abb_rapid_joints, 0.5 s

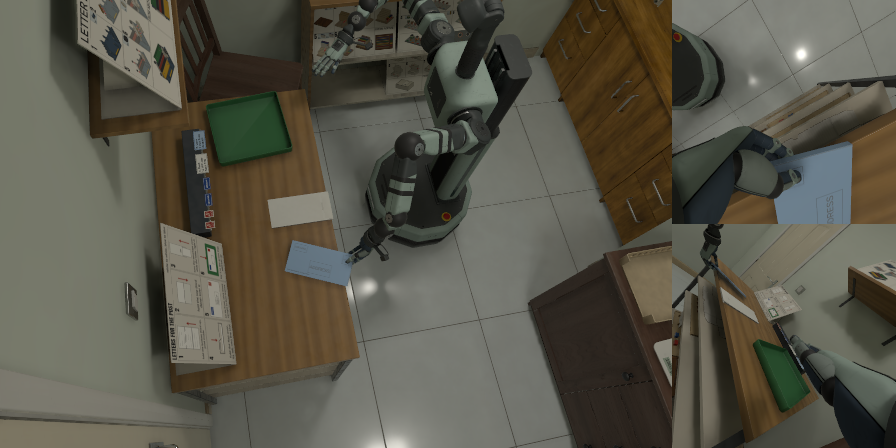R joints 103 83 88 129 41 2 -79, 468 -220 959, 28 21 -94, 73 58 35, 25, tips 47 87 62, 22 121 81, 3 129 86, -15 121 82. L joints 118 9 -49 93 -43 4 -172, 540 500 843, 87 29 -40, 36 19 91, 3, tips 13 -31 104, 21 -47 106, 4 -46 105, -10 -44 103. Torso joints 651. Base. Camera 818 1016 2589, -14 -35 -93, -98 20 7
T_ROB_R: MoveAbsJ [103.3,82.6,87.9,128.7,40.8,1.7,-79.4], vmax, fine, tool0;
T_ROB_R: g_MoveTo 24.6;
T_ROB_R: Set_thumb [46.6,87.5,62.3];
T_ROB_R: Set_index [22.4,120.5,81.4];
T_ROB_R: Set_middle [3.4,128.9,85.6];
T_ROB_R: Set_ring [-15.1,121.5,82.0];
T_ROB_L: MoveAbsJ [118.3,9.0,-49.2,93.2,-43.0,4.0,-171.7], vmax, fine, tool0;
T_ROB_L: g_MoveTo 2.6;
T_ROB_L: Set_thumb [12.7,-31.0,104.0];
T_ROB_L: Set_index [20.8,-46.6,105.9];
T_ROB_L: Set_middle [3.7,-45.8,105.0];
T_ROB_L: Set_ring [-10.2,-43.8,102.9];
Set_torso [651.0];
Set_base [0.0,0.0,0.0];

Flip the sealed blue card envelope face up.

T_ROB_R: MoveAbsJ [103.5,82.4,88.1,128.5,41.0,1.5,-79.2], vmax, fine, tool0;
T_ROB_R: g_MoveTo 24.5;
T_ROB_R: Set_index [22.4,120.7,81.4];
T_ROB_R: Set_middle [3.2,128.9,85.3];
T_ROB_R: Set_ring [-15.2,121.5,81.9];
T_ROB_L: MoveAbsJ [114.6,8.1,-50.0,92.0,-43.9,6.6,-169.9], vmax, fine, tool0;
T_ROB_L: g_MoveTo 0.0;
T_ROB_L: Set_thumb [10.8,-42.4,99.4];
T_ROB_L: Set_index [17.4,-38.5,102.7];
T_ROB_L: Set_middle [3.6,-43.4,103.7];
T_ROB_L: Set_ring [-9.8,-40.0,101.0];
Set_torso [649.8];
Set_base [-0.1,0.0,0.0];
